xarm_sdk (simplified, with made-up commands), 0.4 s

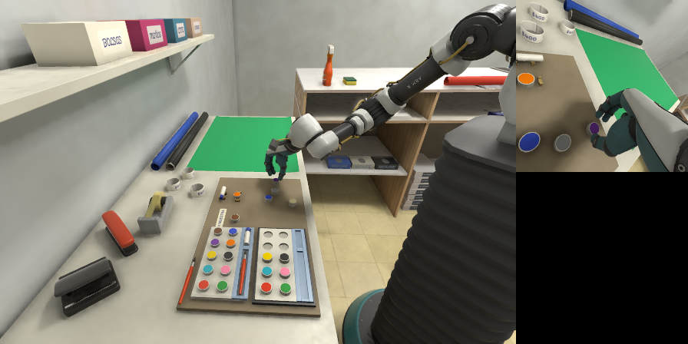R 319 -533 899, 1 0 -100, 0 -100 0, 28, tips 15 26 124, 24 68 125, 6 69 126, -10 40 66, -22 39 59. Base. Camera 820 43 1374, -50 -69 -52, -80 60 -1
arm.set_servo_cartesian([319.3, -532.8, 899.3, -179.9, -0.3, -0.2])
arm.set_gripper_position(248)
arm.move_thumb(14.5, 25.6, 124.2)
arm.move_index(23.7, 68.1, 125.5)
arm.move_middle(6.1, 69.1, 125.6)
arm.move_ring(-10.1, 40.1, 65.9)
arm.move_little(-21.5, 39.0, 59.5)
base.move(0.0, 0.0, 0.0)

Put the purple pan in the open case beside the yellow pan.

arm.set_servo_cartesian([318.3, -532.8, 886.8, -179.9, -0.3, -0.2])
arm.set_gripper_position(245)
arm.move_thumb(14.7, 26.1, 124.3)
arm.move_index(23.7, 68.3, 125.5)
arm.move_middle(6.0, 68.6, 125.6)
arm.move_little(-20.8, 39.1, 58.9)
